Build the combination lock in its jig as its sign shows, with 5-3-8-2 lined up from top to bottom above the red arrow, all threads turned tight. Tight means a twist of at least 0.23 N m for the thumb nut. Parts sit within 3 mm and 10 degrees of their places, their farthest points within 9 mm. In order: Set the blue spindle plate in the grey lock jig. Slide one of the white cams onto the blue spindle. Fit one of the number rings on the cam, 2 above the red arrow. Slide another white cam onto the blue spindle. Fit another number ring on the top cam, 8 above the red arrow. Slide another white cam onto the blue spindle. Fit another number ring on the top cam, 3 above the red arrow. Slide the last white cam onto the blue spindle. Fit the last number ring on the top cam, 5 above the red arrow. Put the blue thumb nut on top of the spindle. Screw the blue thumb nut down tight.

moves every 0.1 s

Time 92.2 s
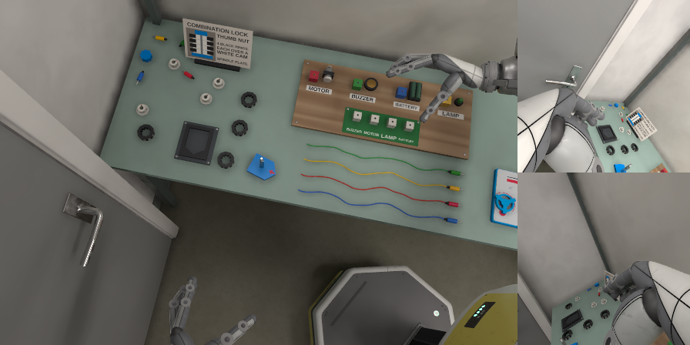C574 R586708355426552458444487582104t509490633i525612635m507613635r489613631e703638333 L486691245547541578588486454103t509510633i525388635m507387635r489387631e499737145

R501499499 L501499499
Ri499500500m500498500
Ri497500500m499479498r500489501
Ri494500500m498453484r499455493
Ri493500499m500443458r499437468
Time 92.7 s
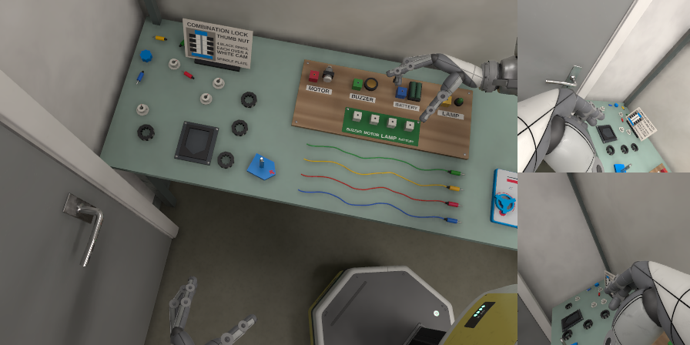C574 R586708355426552458444487582087t509490633i520612635m505574625r488580629e703638333 L486691245547541578588486454103t509510633i525388635m507387635r489387631e499737145

Rm501460455r500449443
Rm502484469r500478451
Rr501496478
Rm500499493r501500493
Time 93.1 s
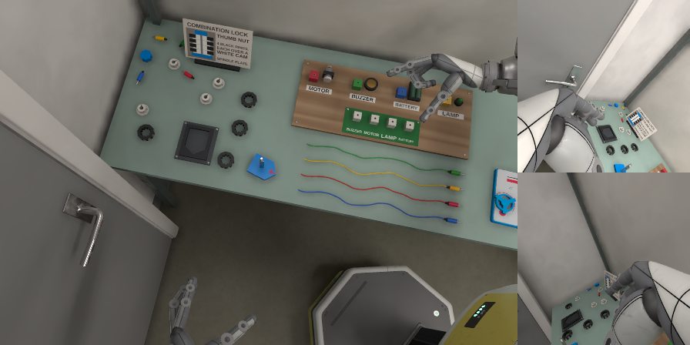C574 R586708355426552458444487582073t509490633i517612634m507547585r488543574e703638333 L486691245547541578588486454103t509510633i525388635m507387635r489387631e499737145

Rm500500495r501500497
hold
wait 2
R501498498 L501498499
R501493498e500495501 L501493499e500494501
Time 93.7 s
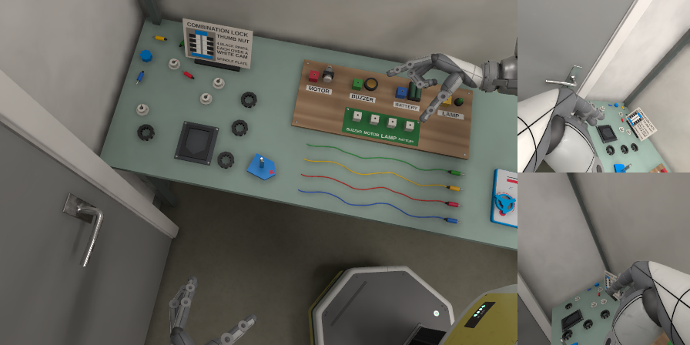C574 R586707355426552458444487582073t509490633i517612634m507547581r489543571e703638333 L486691245547541578588486454103t509510633i525388635m507387635r489387631e499737145

R502485499e500487501 L500486499e500487501
R502478499e500480500 L500479499e500480501
R502473498e498474499 L501474499e497475501
R501472498e497473498 L501472499e497474501
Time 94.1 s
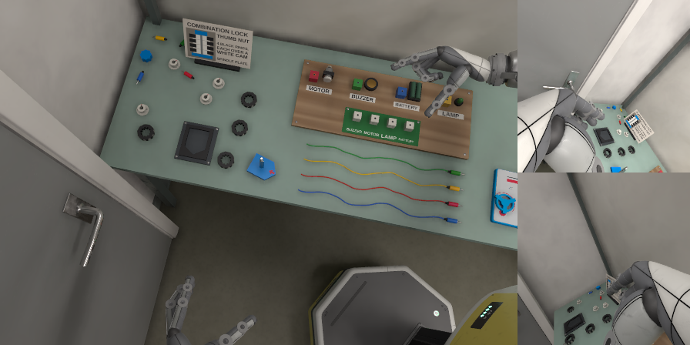C574 R586699355426552458444487582073t509490633i517612634m507547581r489543571e703629332 L486682245547541578588486454103t509510633i525388635m507387635r489387631e498729145

R501476499e499478500 L501476499e499477501
R501479499e500481502 L501479499e500480501
R501479499e500481501 L501479499e500480501
R501479499e499481501 L501479499e500480501
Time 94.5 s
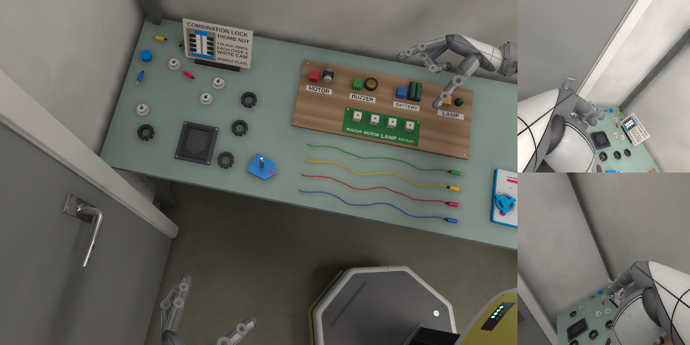C574 R586689355426552458444487582073t509490633i517612634m507547581r489543571e703619332 L486673245547541578588486454103t509510633i525388635m507387635r489387631e498719145

R501479499e500481501 L501479499e500480501
R502481498e501483503 L501481499e502482500
R502487498e502490505 L501487499e504486500
R501494499
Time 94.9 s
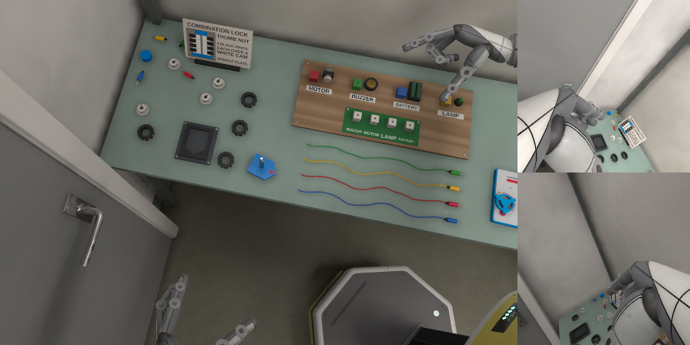C574 R586682355426552458444487582073t509490633i517612634m507547581r489543571e703612332 L486665245547541578588486454103t509510633i525388635m507387635r489387631e499712145

hold
R501499499 L500499499
hold
hold
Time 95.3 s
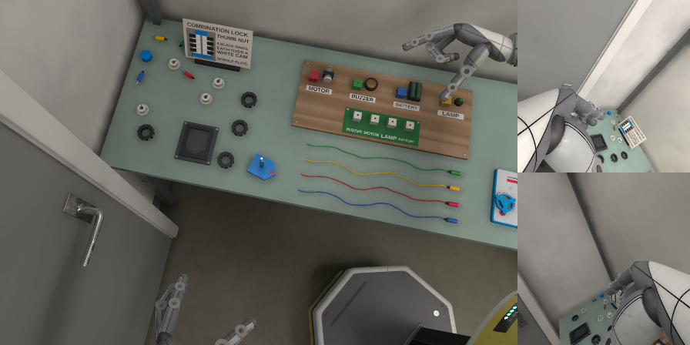C574 R586682355426552458444487582073t509490633i517612634m507547581r489543571e703612333 L486665245547541578588486454103t509510633i525388635m507387635r489387631e499711145

hold
hold
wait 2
L500500499
L499509500499500497500
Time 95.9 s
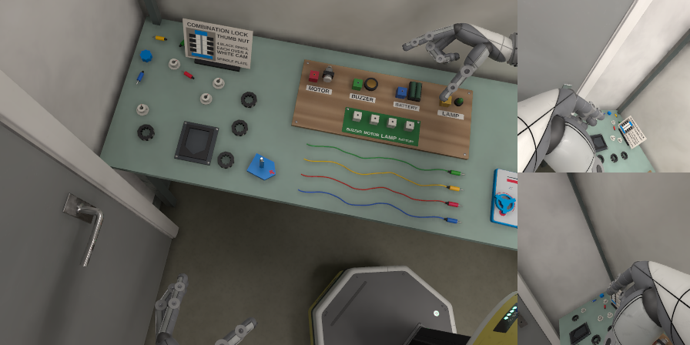C574 R586682355426552458444487582073t509490633i517612634m507547581r489543571e703612333 L486665245548541578588485454103t509510633i525388635m507387635r489387631e499711145

L497530502495500491500
L496558503491500484500
L498587501488500476500e528525485
L506613496484499470500e538530479
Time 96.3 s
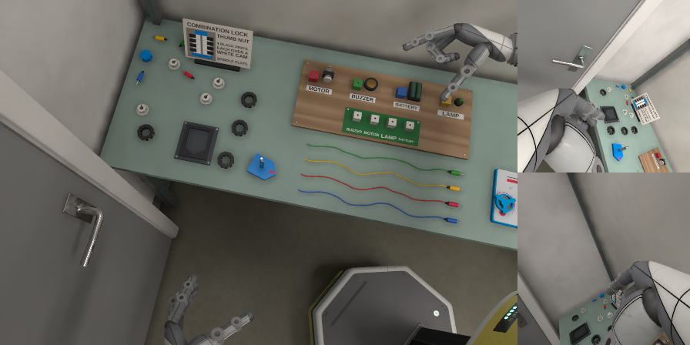C574 R586682355426552458444487582074t509490633i517612634m507547581r489543571e703612333 L485695246559536572579455458103t509510633i525388635m507387635r489387631e507719142

L520633488481498466500e547531476
L540645477479498463500e555530474
L562646466478498462500e561526472
L581638457478497462500e563520472
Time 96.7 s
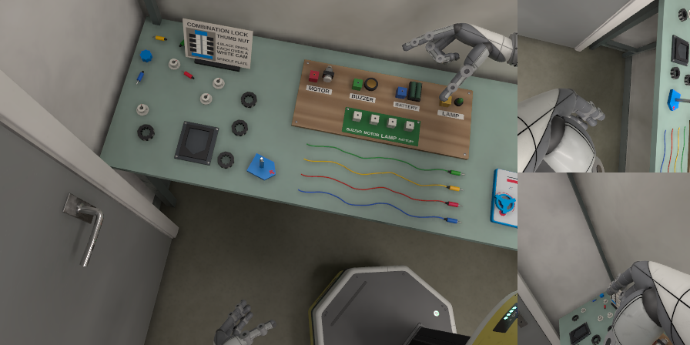C574 R586682355426552458444487582074t509490633i517612634m507547581r489543571e703612332 L506755235573518566540411480103t509510633i525388635m507387635r489387631e530732131

L594621452479497465500
L599598450480498469500
L593574455483499474500
L576550464487500480500
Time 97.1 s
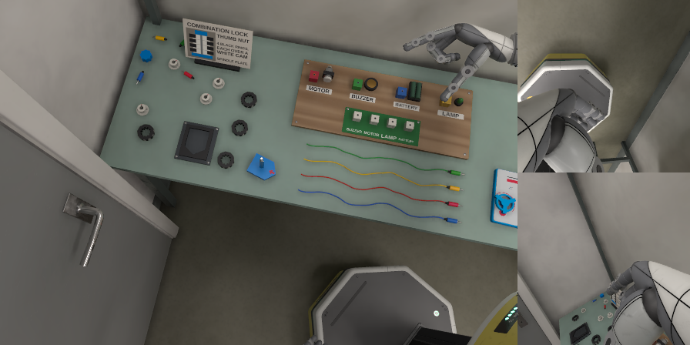C574 R586682355426552458444487582073t509490633i517612634m507547581r489543571e703612333 L547794216575501566496400505103t509510633i525388635m506387635r489387631e557737121

L551529475492500488500
L525512488496501495500
L506503496498501499500
hold
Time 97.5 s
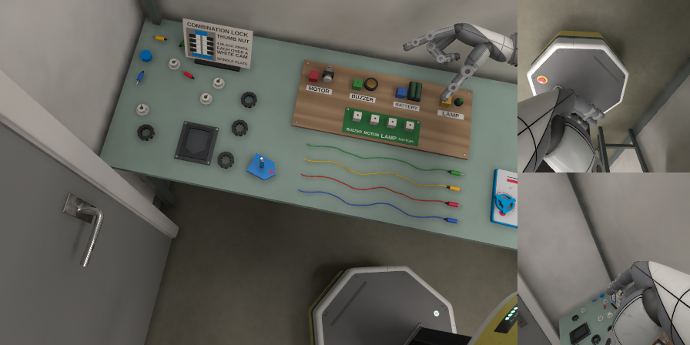C574 R586682355426552458444487582074t509490633i517612634m507547581r489543571e703612333 L557799211575498566488401511103t509510633i525388635m506387635r489387631e564736119

hold
hold
hold
hold
hold
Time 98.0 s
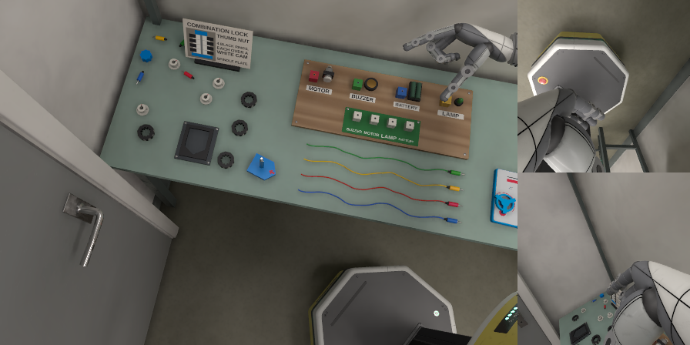C574 R586682355426552458444487582074t509490633i517612634m507547581r489543571e703612333 L557799212576499565488401511103t509510633i525388635m506387635r489387631e563736119

L500498499
hold
hold
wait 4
B501500500
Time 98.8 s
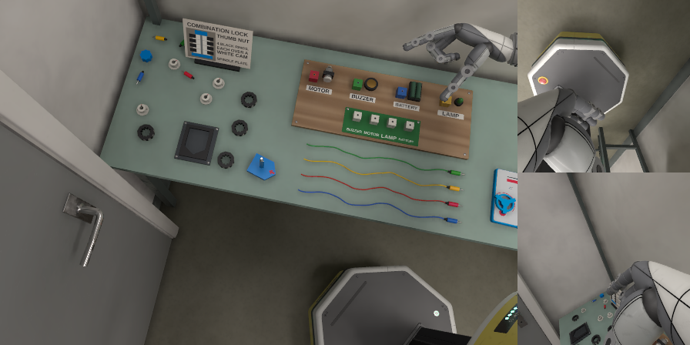C574 R586682355426552458444487582074t509490633i517612634m507547581r489543571e703612333 L557799211576499565488401511103t509510633i525388635m506387635r489387631e563736118

B506502502
B515505505
B525509508
B534513510
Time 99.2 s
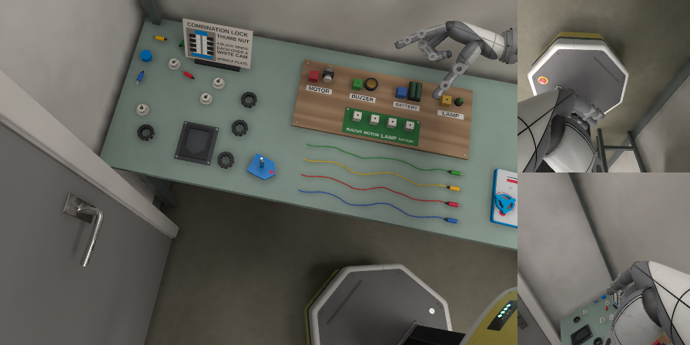C574 R580681356426551457443487581074t509490633i517612634m507547581r489543571e696612336 L552798213575499567489401511103t509510633i525388635m506387635r489387631e559736120

B543517513
B550519515
B555521517
B560523519
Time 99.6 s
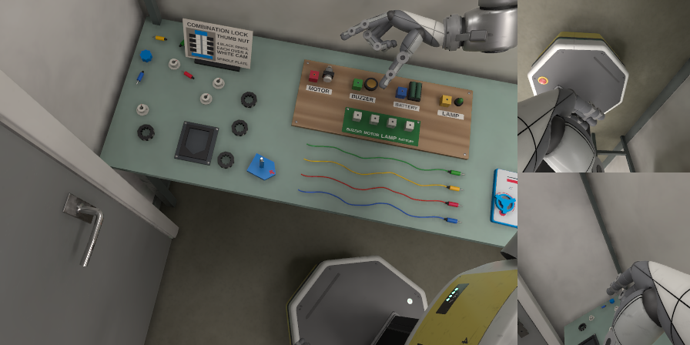C574 R551682362428552454440487579074t509490633i517612634m507547581r489543571e670612347 L530799217572499570488401510103t509510633i525388635m506387635r489387631e542736125

B563524520
B564524520
B563524519
L500500499 B561523519
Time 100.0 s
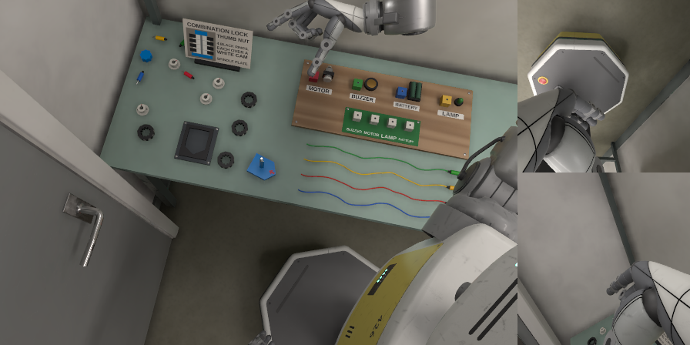C574 R515682368431552449435487575074t509490633i517612634m507547581r489543571e634612359 L502799222568499574487401510103t509510633i525388635m506387635r489387631e520736130

B557522518
B551520516
B545517514
B538514511
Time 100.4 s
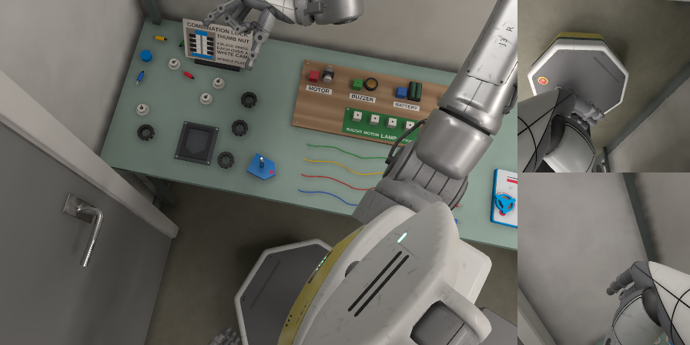C574 R484682370434552446432487572074t509490633i517612634m507547581r489543571e604612367 L479799224564498577487401509103t509510633i525388635m506387635r489387631e501736133

B528511509
B518507506
B509503503
hold
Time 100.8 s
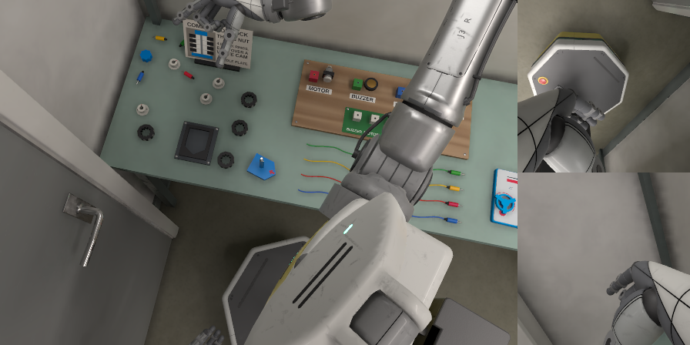C574 R472682371435552445430487570074t509490633i517612634m507547581r489543571e593612370 L470799224562498578486401509103t509510633i525388635m506387635r489387631e494736134

hold
hold
hold
hold
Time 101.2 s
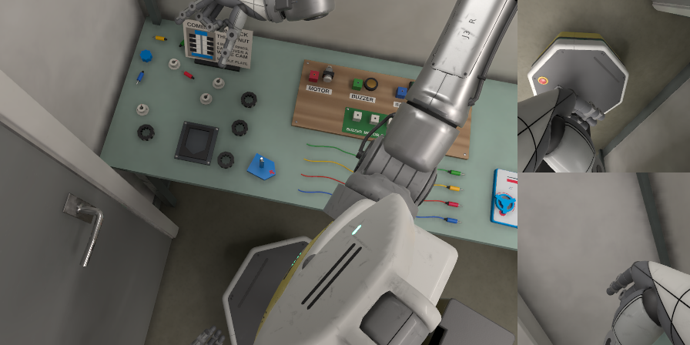C574 R473682371435552445430487571074t509490633i517612634m507547581r489543571e593612370 L471799225562499578487401509103t509510633i525388635m506387635r489387631e494736134

hold
hold
hold
hold
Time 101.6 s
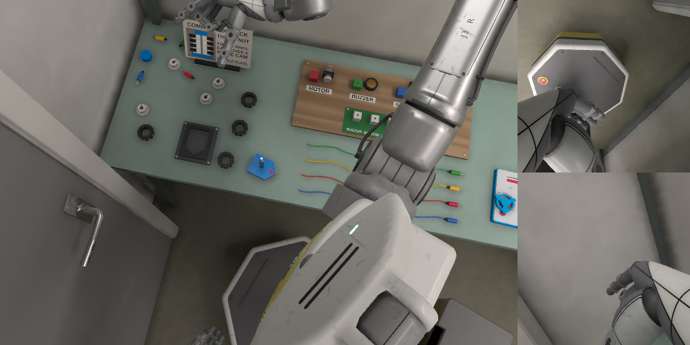C574 R473682371435552445430487571074t509490633i517612634m507547581r489543571e593612370 L470799225562499578487401509103t509510633i525388635m506387635r489387631e494736134

hold
hold
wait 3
R501499499498501500500
R500499499493503500500
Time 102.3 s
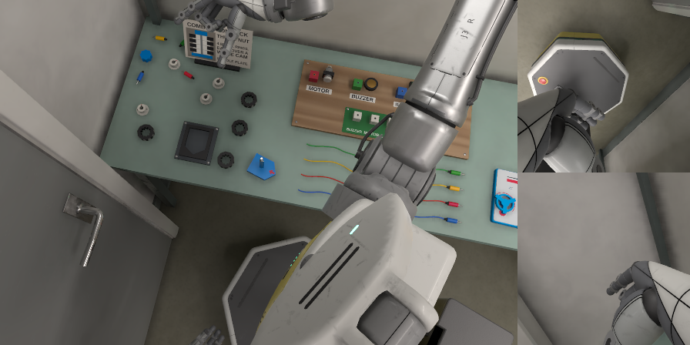C574 R473682371434551445431488571074t509490633i517612634m507547581r489543571e593612370 L470799225562499578487401509103t509510633i525388635m506387635r489387631e494736134

R500500499487505501500
R499500500481508501500
R499500501476510501500
R499501502470512501500e505512505
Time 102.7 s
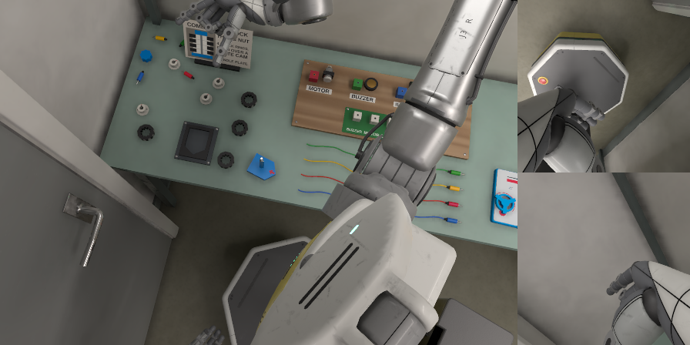C574 R472681371428535441439508579074t509490633i517612634m507547581r489543571e593615372 L470799225562499578487401509103t509510633i525388635m506387635r489387631e494736134

R500502504465515501500
R500503506460517502500
R500506508455518502500
R501509511450520503500
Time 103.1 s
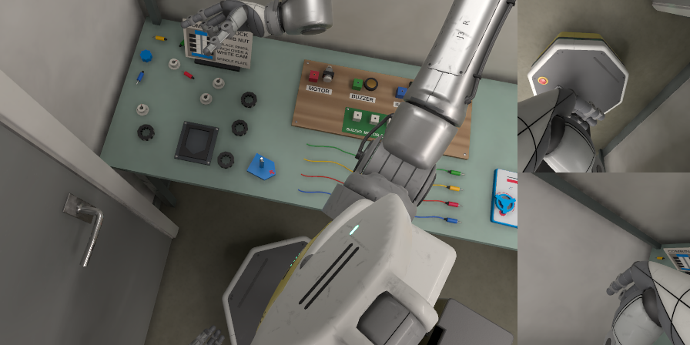C574 R471682374414500449457553573074t509490633i517612634m507547581r489543571e595621374 L470799225562499578487401509103t509510633i525388635m506387635r489387631e494736134

R503513514446522503500
R504517515442523503500
R506522515440525503500
R509528514437526503500
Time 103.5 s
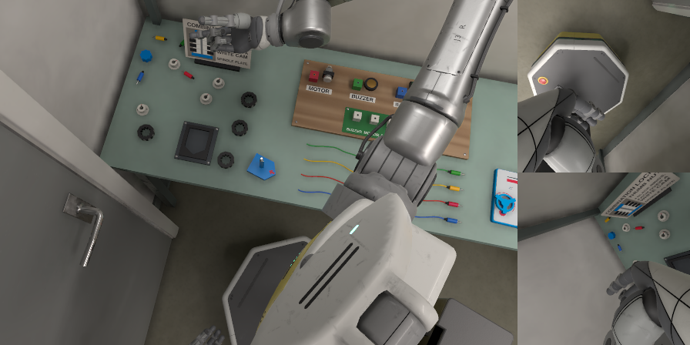C574 R472688383404472496472594518074t509490633i517612634m507547581r489543571e598632377 L470799225562499578487401509103t509510633i525388635m506387635r489387631e494736134

R511534512435527504500
R512539508433529504500e507529504
R514542502433530504500e507528502
R514544496433530504500e508529501
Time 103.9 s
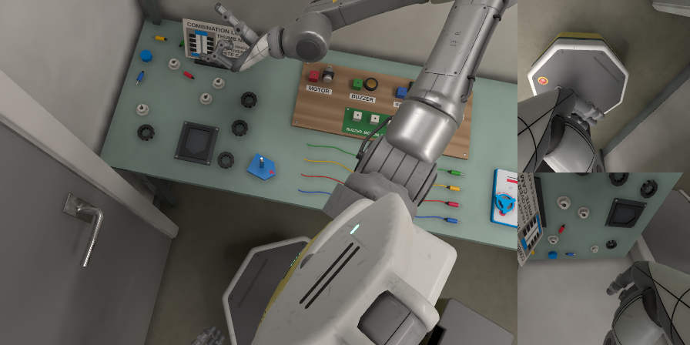C574 R477706390417496556458571444074t509490633i517612634m507547581r489543571e602644379 L470799225562499578487401509103t509510633i525388635m506387635r489387631e494736134

R514545490433530504500e507529500
R513543484434531504500e508529499
R512541479435531503500e507529498
R511536475437530502500e507526497
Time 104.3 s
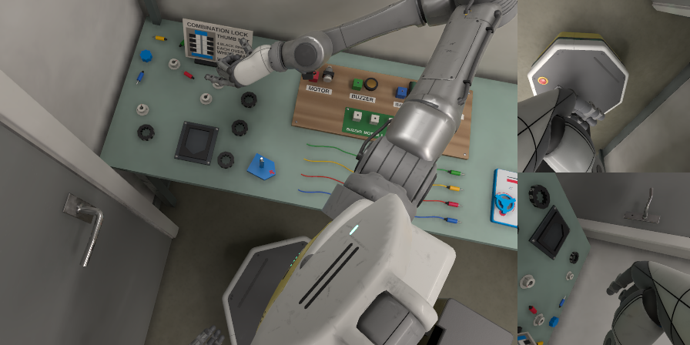C574 R484728384446557562425501434074t509490633i517612634m507547581r489543571e605657378 L470799225562499578487401509103t509510633i525388635m506387635r489387631e494736134

R509530472439530502500e506525496
R507527471442529502500e506526495
R504522472446528501500
R503518474449527500500
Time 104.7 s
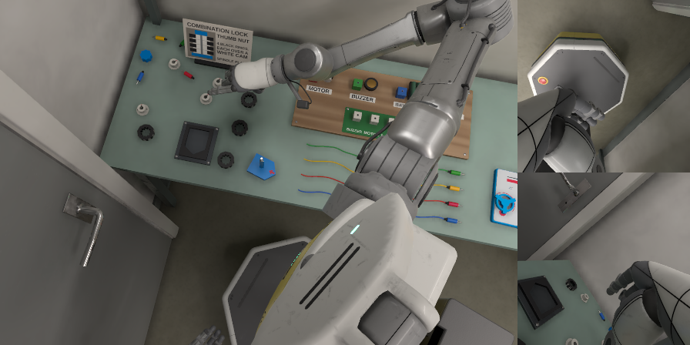C574 R488741371463592513407464490074t509490633i517612634m507547581r489543571e607668376 L470799225562499578487401509103t509510633i525388635m506387635r489387631e494736134

R502513476453525499500
R501510479458522499500e504517495
R500508483463520499500e503516495
R500507486468518499500e503514495
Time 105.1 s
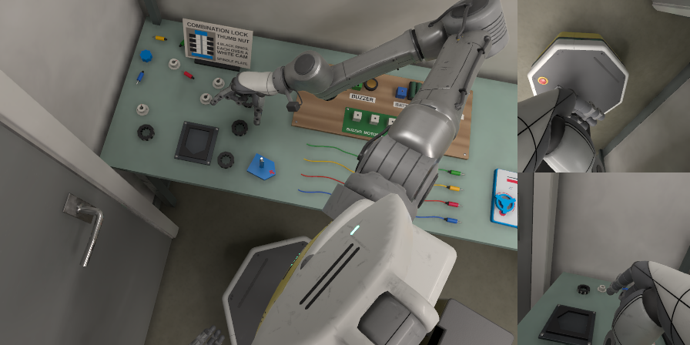C574 R488746360461586466412477542074t509490633i517612634m507547581r489543571e609676374 L470799225562499578487401509103t509510633i525388635m506387635r489387631e494736134

R500505488473515499500
R500503491479511499500
R500502493484508499500
R500501495490506499500
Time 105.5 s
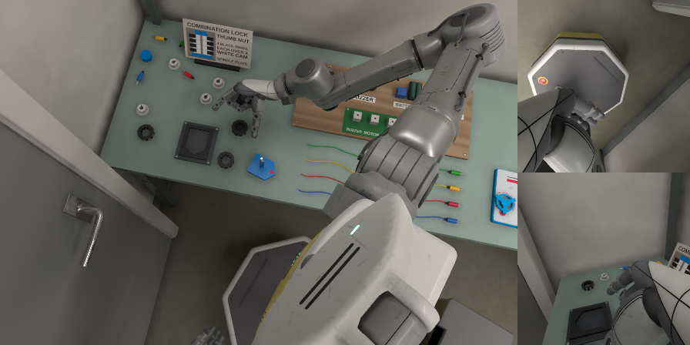C574 R488748356455572446422497562074t509490633i517612634m507547581r489543571e610680372 L470799225562499578487401509103t509510633i525388635m506387635r489387631e494736134

R500500497495503500500
R500499498499501500500
hold
hold
